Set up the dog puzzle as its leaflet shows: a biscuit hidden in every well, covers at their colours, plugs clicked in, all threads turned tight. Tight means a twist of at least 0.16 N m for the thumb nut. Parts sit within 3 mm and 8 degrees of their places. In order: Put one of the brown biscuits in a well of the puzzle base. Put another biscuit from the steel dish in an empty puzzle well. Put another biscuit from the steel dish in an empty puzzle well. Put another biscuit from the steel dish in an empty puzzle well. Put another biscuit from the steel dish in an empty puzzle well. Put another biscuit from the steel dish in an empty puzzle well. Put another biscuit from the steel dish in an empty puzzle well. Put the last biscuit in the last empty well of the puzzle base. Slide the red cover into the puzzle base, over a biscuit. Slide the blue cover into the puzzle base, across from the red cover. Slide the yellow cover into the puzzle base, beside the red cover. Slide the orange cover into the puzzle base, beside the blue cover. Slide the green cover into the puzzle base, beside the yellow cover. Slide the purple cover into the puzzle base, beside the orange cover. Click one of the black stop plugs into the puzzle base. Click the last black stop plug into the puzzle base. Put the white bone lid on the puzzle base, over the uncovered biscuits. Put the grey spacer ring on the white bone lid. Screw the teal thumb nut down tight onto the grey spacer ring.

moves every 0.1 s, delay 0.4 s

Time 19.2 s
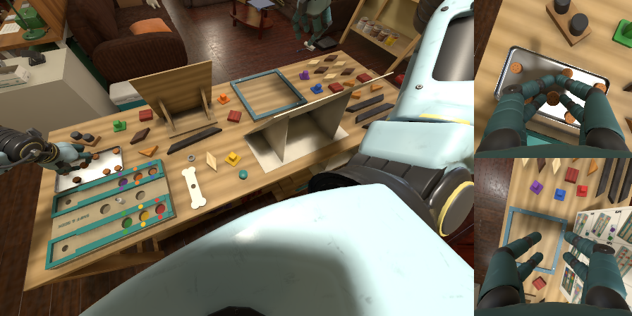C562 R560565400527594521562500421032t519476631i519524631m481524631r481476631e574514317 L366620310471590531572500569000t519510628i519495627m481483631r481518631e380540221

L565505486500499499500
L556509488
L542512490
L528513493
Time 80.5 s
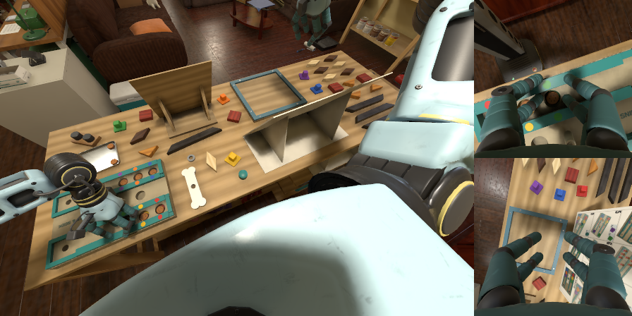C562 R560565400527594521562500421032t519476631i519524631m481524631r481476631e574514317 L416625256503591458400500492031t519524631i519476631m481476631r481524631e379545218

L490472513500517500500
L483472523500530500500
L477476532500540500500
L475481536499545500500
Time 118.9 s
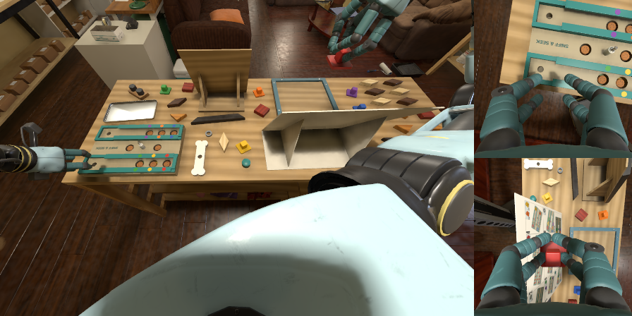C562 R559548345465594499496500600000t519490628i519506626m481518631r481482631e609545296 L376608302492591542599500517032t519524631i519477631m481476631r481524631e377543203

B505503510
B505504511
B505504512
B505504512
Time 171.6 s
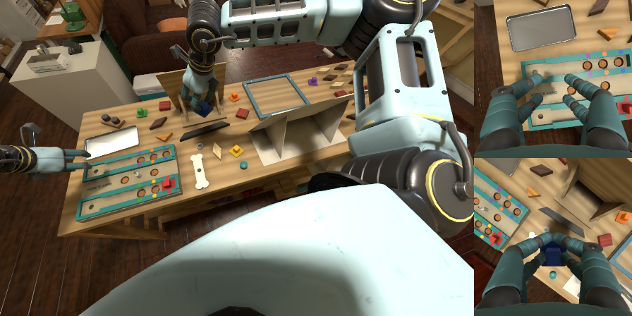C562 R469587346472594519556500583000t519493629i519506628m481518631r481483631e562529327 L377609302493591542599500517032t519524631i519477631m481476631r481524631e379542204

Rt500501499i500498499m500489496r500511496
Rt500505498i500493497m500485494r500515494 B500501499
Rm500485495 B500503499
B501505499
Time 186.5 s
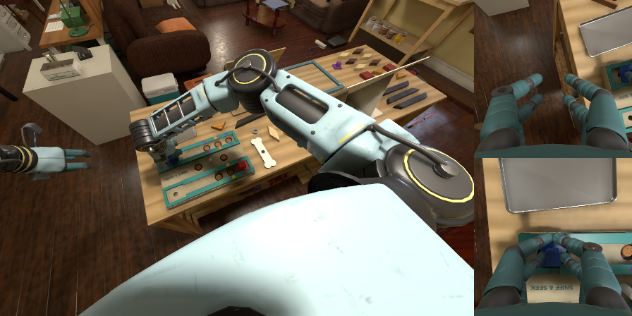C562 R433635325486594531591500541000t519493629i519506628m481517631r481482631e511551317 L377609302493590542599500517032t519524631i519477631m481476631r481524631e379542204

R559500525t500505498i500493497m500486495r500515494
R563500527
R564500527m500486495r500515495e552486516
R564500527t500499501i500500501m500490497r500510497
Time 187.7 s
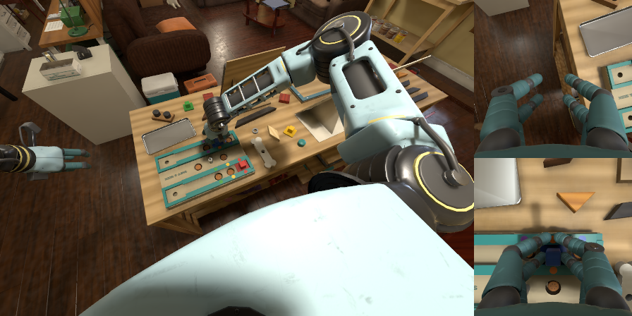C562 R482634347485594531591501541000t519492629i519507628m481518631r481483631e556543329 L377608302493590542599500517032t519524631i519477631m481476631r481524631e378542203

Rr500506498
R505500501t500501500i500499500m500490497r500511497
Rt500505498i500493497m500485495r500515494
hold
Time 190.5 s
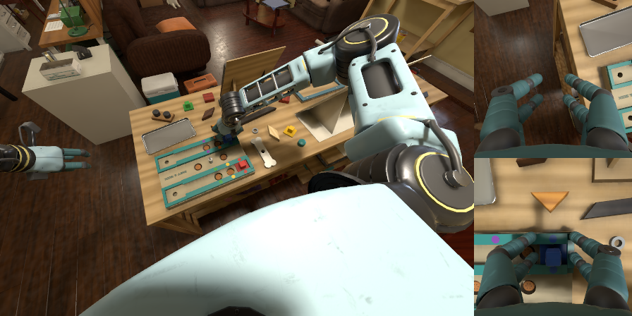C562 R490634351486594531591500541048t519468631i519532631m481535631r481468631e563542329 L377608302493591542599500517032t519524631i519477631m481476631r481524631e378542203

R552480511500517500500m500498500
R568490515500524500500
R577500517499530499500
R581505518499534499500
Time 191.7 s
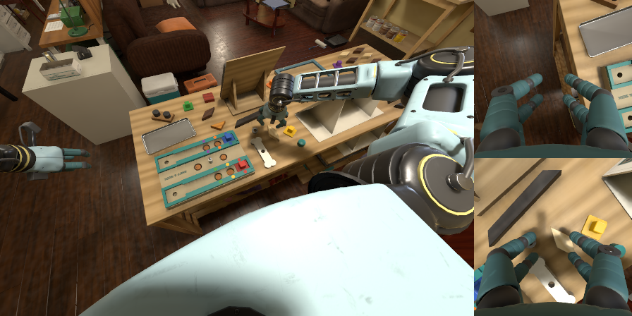C562 R543628364510594532595501467048t519468631i519532631m481532632r481468631e599547310 L377608302493590542599500517032t519524631i519477631m481476631r481524631e378542204

R523513503501509499500
hold
R504503500
hold
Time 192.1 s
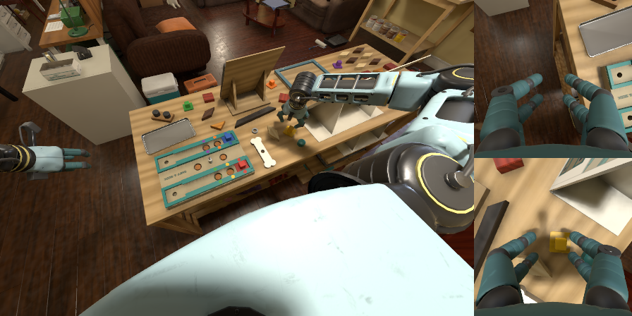C562 R563632367518594528583500444048t519468631i519532631m481532632r481468631e604549304 L377608302493591542599500517032t519524631i519477631m481476631r481524631e378542204

hold
hold
hold
hold
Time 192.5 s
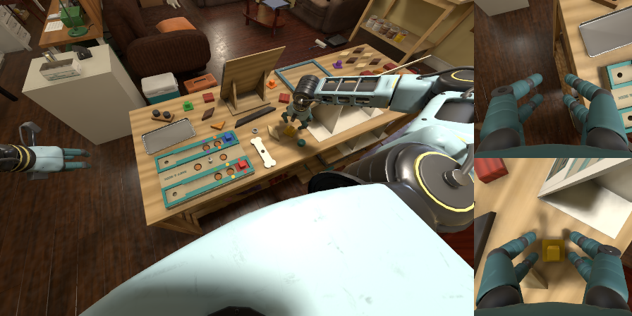C562 R566634368520594528581500441048t519468631i519532631m481532632r481468631e604549304 L377608302493591542599500517032t519524631i519477631m481476631r481524631e378542204

hold
hold
R500499498
hold
hold
R500499499
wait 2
R500509499t500512500i500488500m500487500r500512500
R500518498499499500500
R500520498t500512500i500488500m500487500r500512500
R500516498t500512500i500488500m500487499r500512500
R500509499t500505500i500493500m500493499r500507500
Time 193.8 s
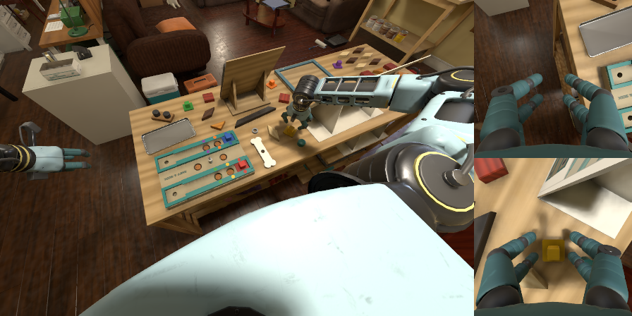C562 R565634368520594528581500441043t519470631i519530631m481530632r481470631e604549304 L377608302493591542599500517032t519524631i519477631m481476631r481524631e378542204

Rt500506500i500495500m500499500r500500499
Rt500502499i500498499m500495498r500505498
Rt500505498i500494498m500489497r500510497
Rt500507496i500489495m500485494r500515495
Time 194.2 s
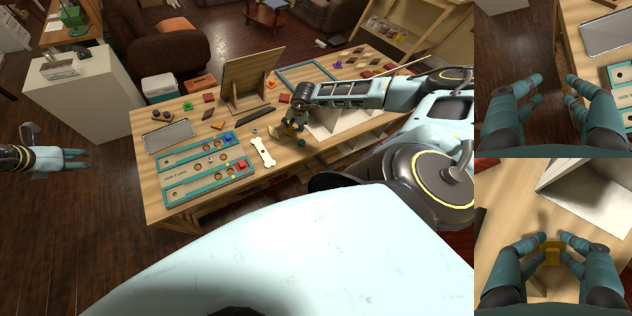C562 R565640368520594527581499442014t519486631i519516631m481518632r481481632e602550306 L377608302493591542599500517032t519524631i519477631m481476631r481524631e378542204

Rt500506497i500489495m500484494r500516494
Ri500493497r500515495
R500498498
R498490497501499500500t500496502i500505502m500493498r500507498
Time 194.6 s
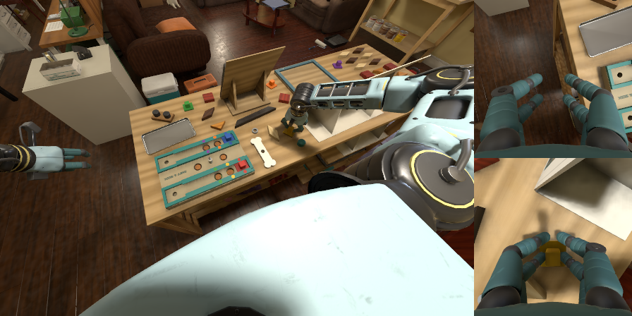C562 R565641368520594527581499442000t519492628i519507628m481517631r481482631e602550307 L377608302493591542599500517032t519524631i519477631m481476631r481524631e378542204

R493481495501498500500
R478473486500495500500r500507498
R462471476500493500500t500502499i500498499m500488496r500512496
R448475467500490500500t500505498i500493497m500484494r500516495
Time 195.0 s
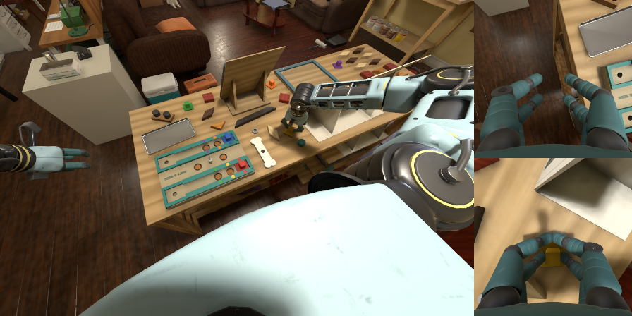C562 R565640367520594527582500442000t519492629i519507628m481517632r481482631e603550306 L377608302493591542599500517032t519524631i519477631m481476631r481524631e378542204

R440479462500487500500t500505498
R436482459500485500500
R434483458499484500500t500499500i500501500m500488496r500511496
R433484457499483500500t500496502i500505502m500493498r500506498
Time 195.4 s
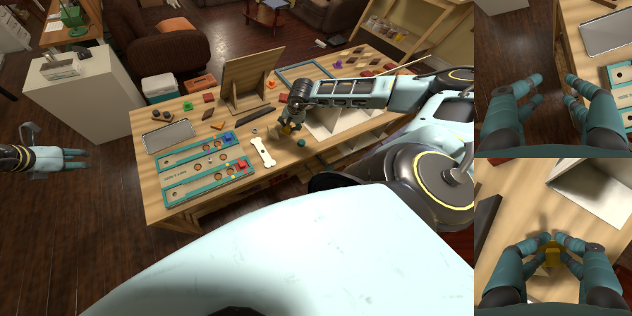C562 R555631361518594529586500448000t519492629i519507628m481517632r481482631e603549305 L377608302493591542599500517032t519524631i519477631m481476631r481524631e378542204

R433485457499482500500e460492533
R433487456499481500500t500501500i500499500m500488496r500511496e452492534
R433489456499481500500t500505498i500493497m500484494r500516494e447493533
R432492456499481501500e441496531
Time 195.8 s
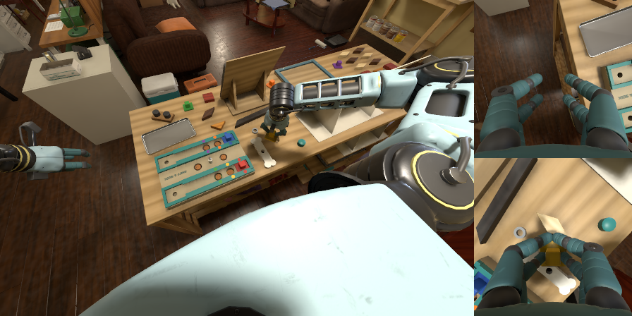C562 R533625348513594532593500464000t519491629i519507628m481518632r481482632e596548313 L377608302493591542599500517032t519524631i519477631m481476631r481524631e378542204

R432494456500481501500e435496527
R432497455499480501500t500499500i500501500m500488496r500511496
R432500455499480501500t500497501i500505502m500493498r500507498
R432502455499481501500t500497501
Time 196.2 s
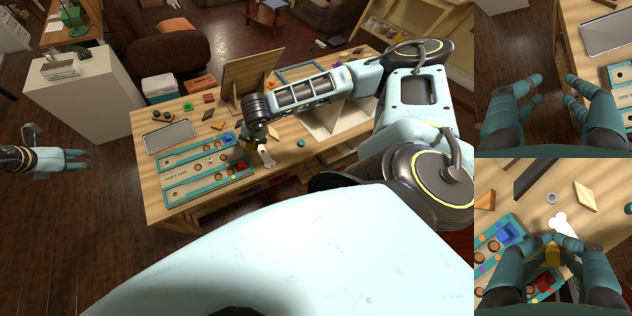C562 R511622334506594534599499485000t519493629i519506628m481517632r481482631e579546324 L377609302493591542599500517032t519524631i519477631m481476631r481524631e378542204

R432504455500481501500t500501500i500499500m500488496r500511496
R432506455500482501500t500504498i500494497m500484494r500516494
R433508455499483501500e427510488
R433508455499484501500e430510482
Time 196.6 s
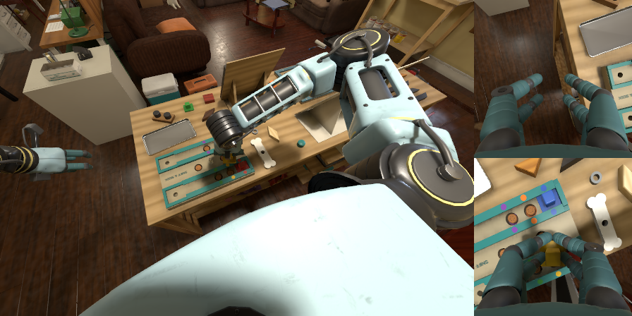C562 R488623320499594534600499507002t519490630i519509629m481518632r481482632e556547330 L377609302493591542599500517032t519524631i519477631m481476631r481524631e378543204

R435508456499485501500t500499501i500501501m500488496r500511497e435511477
R441507459500487502500t500496501i500505502m500493497r500507498e444511475
R449508465500489502500t500497501e452510474
R462510474500492502500t500501500i500499500m500488496r500512496
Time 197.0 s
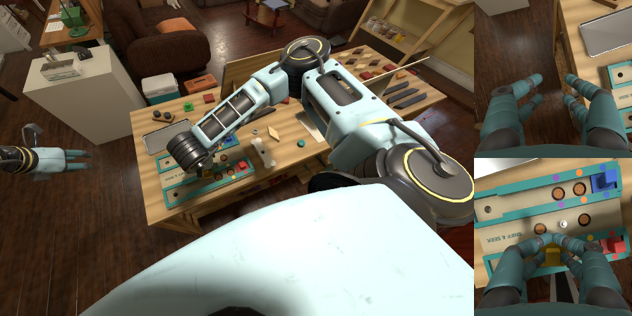C562 R465625305493594533596498526000t519493628i519506627m481517632r481482631e531550327 L377609302493591542599500517032t519524631i519477631m481476631r481524631e379542204

R475512482499494501500t500505498i500493497m500484494r500516494
R487510490
Ri500496498
Rt500499500i500501500m500488496r500511496
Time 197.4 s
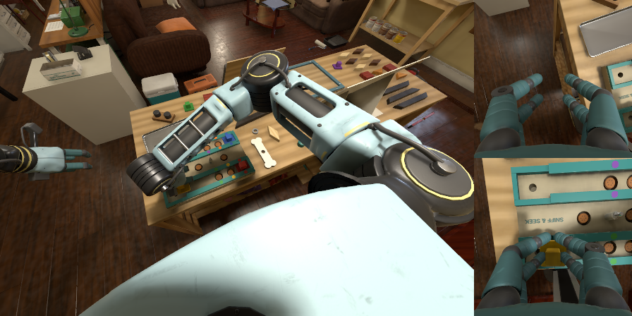C562 R447627293488594532592499539003t519490629i519509629m481518631r481482632e514553319 L377609302493590542599500517032t519524631i519477631m481476631r481524631e379542204

R501500499500500501500t500496502i500505502m500493498r500507498
hold
Rt500501500i500499500m500488496r500511496
Rt500505498i500493497m500484494r500516494
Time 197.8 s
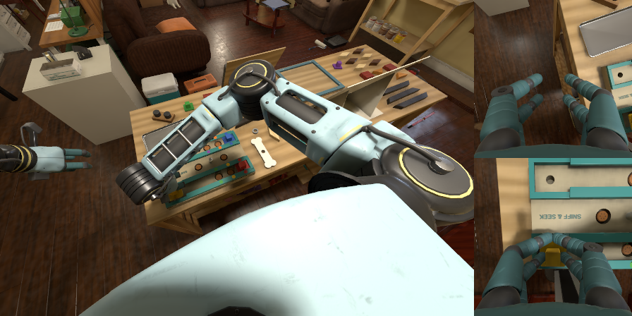C562 R444630291487594531591499541000t519492628i519506628m481517631r481482631e511555316 L377609302493591542599500517032t519524631i519477631m481476631r481524631e379542204

hold
Ri500496498
Rt500499500i500501500m500488496r500511496
Rt500496501i500505502m500493498r500507498
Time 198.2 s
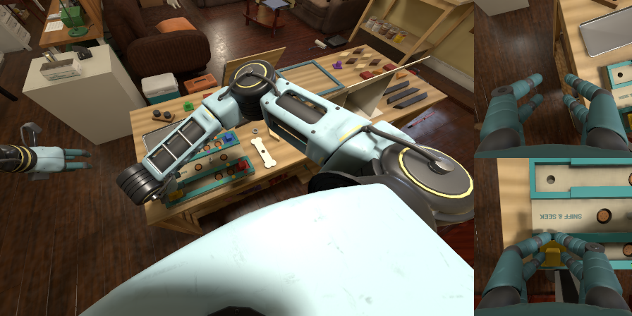C562 R443630291486594531591500541000t519492629i519507628m481517632r481482631e511555316 L377609302493590542599500517032t519524631i519477631m481476631r481524631e379542204

Rt500497501
Rt500501500i500499500m500488496r500511496
Rt500505498i500493497m500484494r500516494
R502499500
Ri500496498
Rt500499501i500501501m500488496r500511497
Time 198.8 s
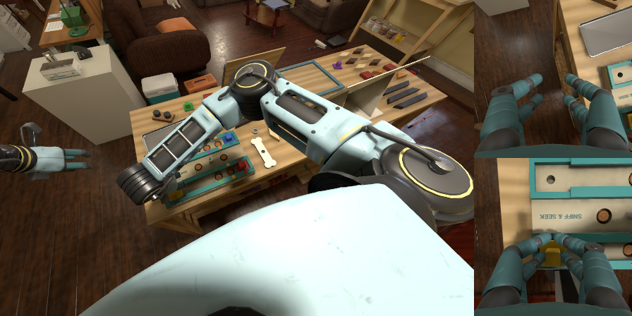C562 R443630291486594531591500541003t519490629i519509629m481518632r481482631e511555316 L377609302493590542599500517032t519524631i519477631m481476631r481524631e379542204

R502499500t500496502i500505502m500493498r500507498
hold
Rt500501500i500499500m500488496r500512496
Rt500505498i500493497m500484494r500516494
R502501499504500502500
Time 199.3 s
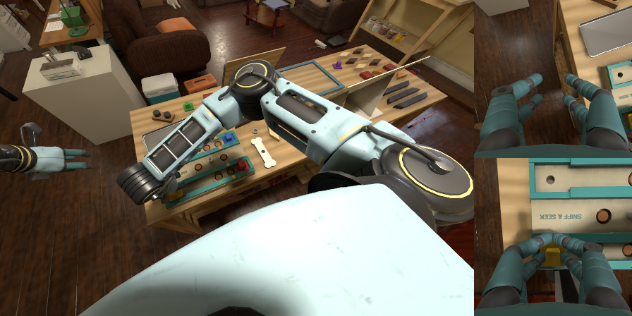C562 R444630291486594531591500541000t519492629i519507628m481517632r481482631e511555316 L377609302493591542599500517032t519524631i519477631m481476631r481524631e379542204

R504503497510500505500i500496498
R504505496512500506500t500499500i500501500m500488496r500511496
R503506497509500504500t500496501i500505502m500493498r500507498
R502505497t500497501
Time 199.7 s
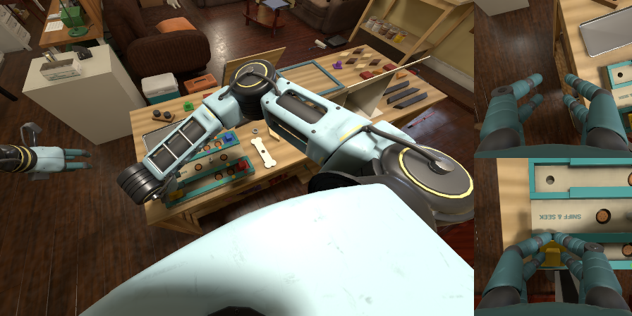C562 R444630291486594531591500541000t519493629i519506628m481517632r481482631e511555316 L377609302493591542599500517032t519524631i519477631m481476631r481524631e379542204

R503503496t500501500i500499500m500488496r500511497
R503502496499500500500t500505498i500493497m500484494r500516494
R503502498496500499500
R501503501493500497500i500496498
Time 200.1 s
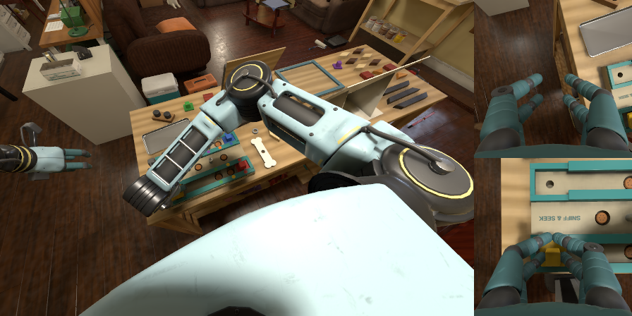C562 R444631290481589541591500541002t519490629i519508629m481517632r481482631e509555315 L377609302493590542599500517032t519524631i519477631m481476631r481524631e379542204

R500504503491500496500t500499500i500501500m500488495r500511496
R501505503492500496500t500496502i500505502m500493498r500507498
R502505502
R504504502t500501500i500499500m500488496r500512496
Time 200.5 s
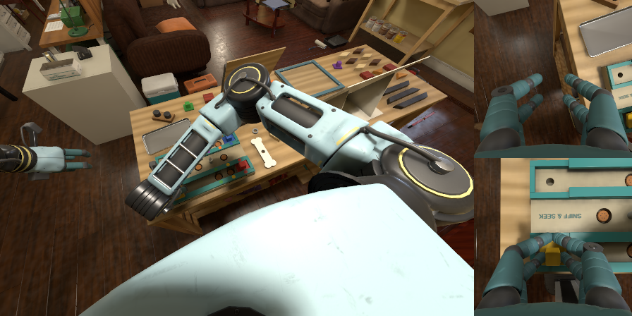C562 R445632289482590539591500541000t519493628i519506628m481517632r481482631e509556315 L377609302493591542599500517032t519524631i519477631m481476631r481524631e379542204

R507502503t500505498i500493497m500484494r500516494
R511501504
R514501506500500500500
R513501505t500499500i500501500m500489496r500512496
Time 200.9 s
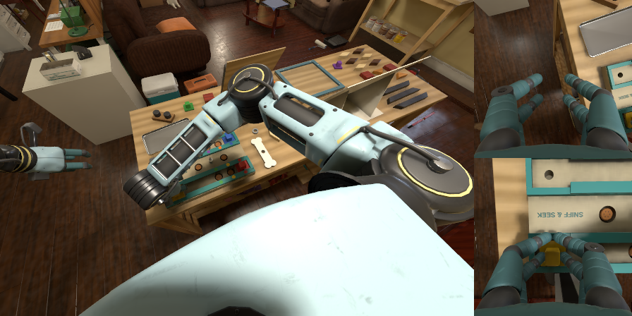C562 R444634290486594532591500541004t519490630i519510629m481517632r481481632e511557316 L377609302493591542599500517032t519524631i519477631m481476631r481524631e379542204

Rt500496501i500505502m500494498r500507498
Rt500497501
Rt500501500i500499500m500489496r500513496
Rt500505498i500493497m500485494r500517494
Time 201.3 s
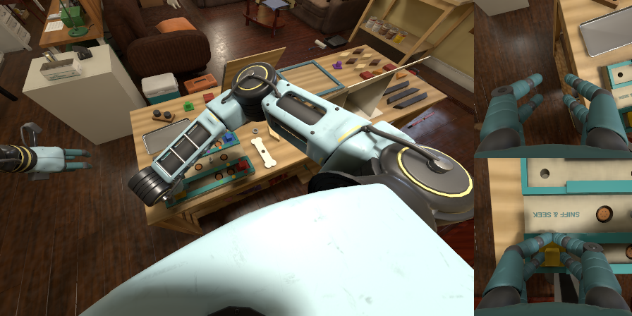C562 R447634292486594531591500541000t519493629i519506628m481516631r481481631e514556318 L377609302493590542599500517032t519524631i519477631m481476631r481524631e379542204

hold
Ri500496498
Rt500499500i500501500m500490496r500512496
Rt500496502i500505502m500494498r500508498
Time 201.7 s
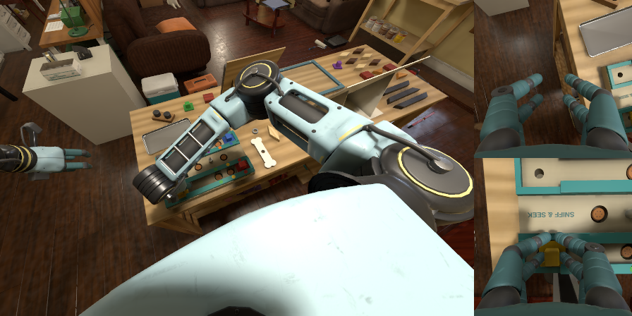C562 R448634292486594531591500541001t519491629i519508629m481516631r481481631e514556318 L377609302493590542599500517032t519524631i519477631m481476631r481524631e379542204

hold
Rt500501500i500499500m500489497r500513497
Rt500505498i500493497m500485495r500517495
hold
R504501501r500516494
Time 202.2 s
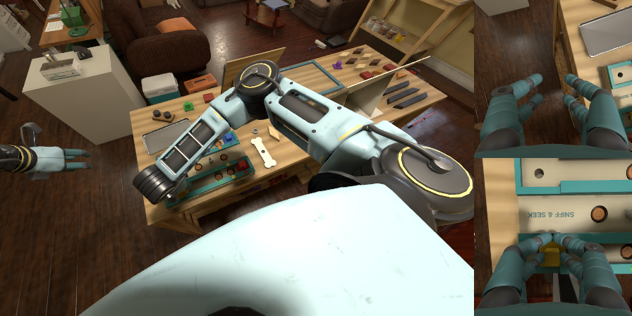C562 R448634292486594531591500541003t519490630i519509629m481516631r481481631e514556318 L377609302493590542599500517032t519524631i519477631m481476631r481524631e379542204

R511500504t500499500i500501500m500490496r500512496
R522500509t500497501i500505502m500494498r500508498
R536500516t500497501
R549500522t500501500i500499500m500489496r500512496
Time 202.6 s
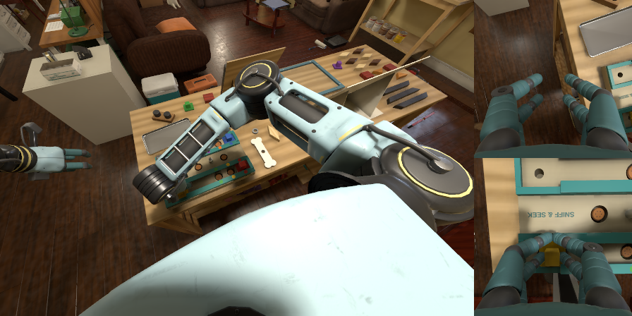C562 R448634293486594531591500541000t519493629i519506628m481516631r481481632e514556318 L377609302493590542599500517032t519524631i519477631m481476631r481524631e379542204

R557500526t500504498i500493497m500485494r500517494
R562500527
R562500527i500496498r500516494
R560500526t500499500i500501500m500489496r500512496
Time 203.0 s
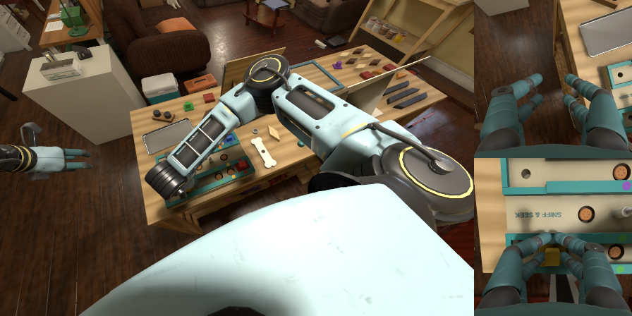C562 R458634297485594531591500541003t519490630i519509629m481517631r481481632e523555323 L377609302493590542599500517032t519524631i519477631m481476631r481524631e379542204

R552500523t500497502i500505502m500494498r500507498e554489506
R544500519e546490502
R534500514t500501500i500499500m500489496r500512496e536492500
R525500511t500505498i500493497m500485494r500516494e526493499
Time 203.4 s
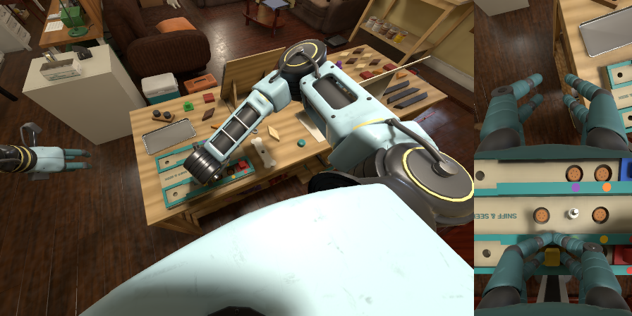C562 R477634306485594531591501541000t519492628i519506628m481516631r481481632e542551329 L377609302493590542599500517032t519524631i519477631m481476631r481524631e379542204

R518500508e518496498
R513499506i500496498
Rt500499500i500501500m500489496r500512496
Rt500496501i500505502m500494498r500507498
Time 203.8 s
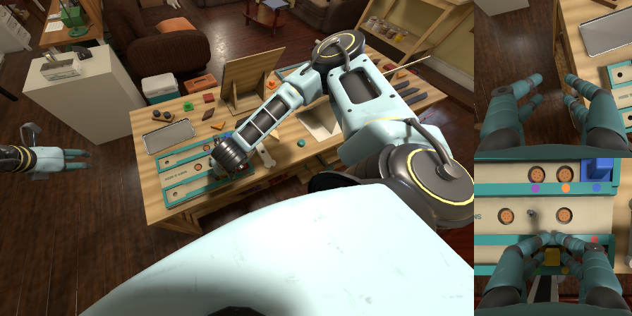C562 R490634312485594531591500541000t519492629i519507628m481517631r481481631e556548330 L377608302493590542599500517032t519524631i519477631m481476631r481524631e378542204

R502500500
Rt500501499i500499499m500489496r500512496
Rt500505498i500493497m500484494r500516494
hold
